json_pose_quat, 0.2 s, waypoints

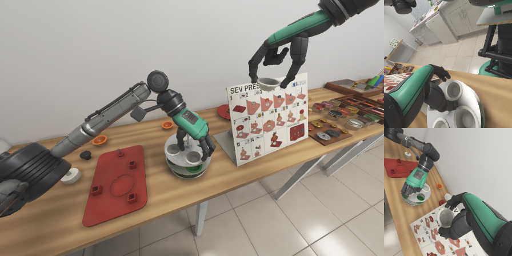R 484 -200 321, 0 0 -100, 58 82 0, 53, tips 15 12 124, 24 79 126, 6 80 125, -10 40 62, -22 40 56. L 411 -4 123, -1 -1 -100, 43 90 -1, 62, tips 15 -8 125, 24 -85 126, 6 -85 125, -10 -40 63, -21 -39 57. Base. Head 0 32. Camera 149 0 437, 77 0 -64, 0 -100 0
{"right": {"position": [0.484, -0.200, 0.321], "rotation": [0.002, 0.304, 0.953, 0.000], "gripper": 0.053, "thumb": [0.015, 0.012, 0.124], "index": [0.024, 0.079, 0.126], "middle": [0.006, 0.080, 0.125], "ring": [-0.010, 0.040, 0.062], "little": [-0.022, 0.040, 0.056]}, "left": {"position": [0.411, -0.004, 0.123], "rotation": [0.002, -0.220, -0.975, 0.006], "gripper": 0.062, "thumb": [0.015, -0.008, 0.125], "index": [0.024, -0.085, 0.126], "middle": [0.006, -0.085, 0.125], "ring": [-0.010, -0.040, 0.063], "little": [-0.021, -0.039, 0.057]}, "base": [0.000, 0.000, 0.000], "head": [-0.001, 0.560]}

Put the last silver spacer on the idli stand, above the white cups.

{"right": {"position": [0.482, -0.154, 0.278], "rotation": [0.005, 0.304, 0.953, 0.006], "gripper": 0.038, "thumb": [0.015, 0.015, 0.124], "index": [0.024, 0.077, 0.126], "ring": [-0.010, 0.041, 0.062], "little": [-0.021, 0.039, 0.056]}, "left": {"position": [0.414, 0.015, 0.151], "rotation": [0.002, -0.191, -0.982, 0.007], "gripper": 0.063, "middle": [0.006, -0.086, 0.125], "ring": [-0.010, -0.040, 0.064], "little": [-0.021, -0.039, 0.058]}}
